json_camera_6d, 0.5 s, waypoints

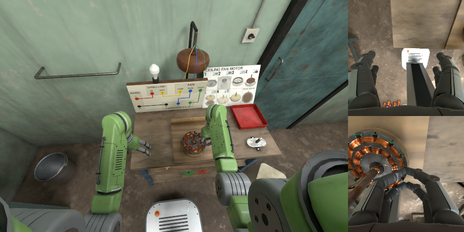R 195 153 808, 0 66 75, 100 -7 5, 0, tips 19 -6 146, 18 6 146, -18 6 146, -18 -5 146. L -196 179 667, 0 60 80, 99 -9 6, 126, tips 18 74 147, 18 -74 147, -18 -74 147, -18 74 147. Base. Camera 829, 0 -60 -80
{"right": {"position": [0.195, 0.153, 0.808], "rotation": [-0.084, -0.747, 0.659, 0.996, -0.066, 0.053], "gripper": 0.000, "thumb": [0.019, -0.006, 0.146], "index": [0.018, 0.006, 0.146], "middle": [-0.018, 0.006, 0.146], "ring": [-0.018, -0.005, 0.146]}, "left": {"position": [-0.196, 0.179, 0.667], "rotation": [-0.108, -0.795, 0.597, 0.994, -0.086, 0.065], "gripper": 0.126, "thumb": [0.018, 0.074, 0.147], "index": [0.018, -0.074, 0.147], "middle": [-0.018, -0.074, 0.147], "ring": [-0.018, 0.074, 0.147]}, "base": [0.000, 0.000, 0.000]}

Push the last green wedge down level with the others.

{"right": {"position": [0.196, 0.155, 0.807], "rotation": [-0.083, -0.746, 0.660, 0.997, -0.065, 0.052], "gripper": 0.000, "thumb": [0.019, 0.005, 0.141], "index": [0.018, -0.009, 0.139], "middle": [-0.018, -0.008, 0.138], "ring": [-0.018, 0.009, 0.138]}, "left": {"position": [-0.196, 0.179, 0.667], "rotation": [-0.108, -0.795, 0.597, 0.994, -0.086, 0.065], "gripper": 0.126, "thumb": [0.018, 0.074, 0.147], "index": [0.018, -0.074, 0.147], "middle": [-0.018, -0.074, 0.147], "ring": [-0.018, 0.074, 0.147]}, "base": [0.000, 0.000, 0.000]}
